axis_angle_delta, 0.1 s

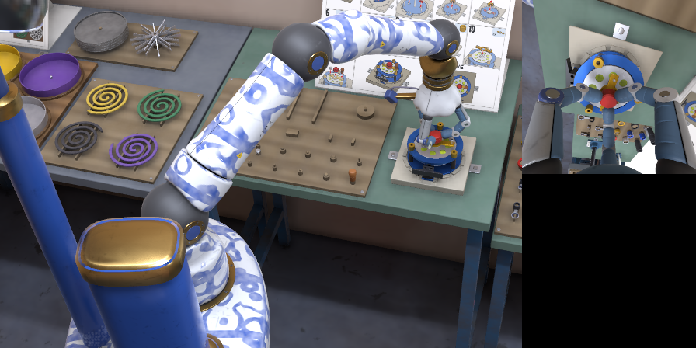R 428 -464 66, 1 -1 -100, 85 -53 1, 21, tips 0 -19 132, 16 9 132, -16 9 132. Base. Camera -878 -301 1317, 69 11 -71, 5 -99 -10

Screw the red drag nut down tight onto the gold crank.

position: -0.1 0.0 0.0; rotation: 0.01 -0.01 -1.00 29.4; gripper: 0.6; thumb: 0.0 0.4 -0.3; index: -0.6 -0.3 -0.3; middle: 0.6 -0.4 -0.4
base: 0.0 0.0 0.0
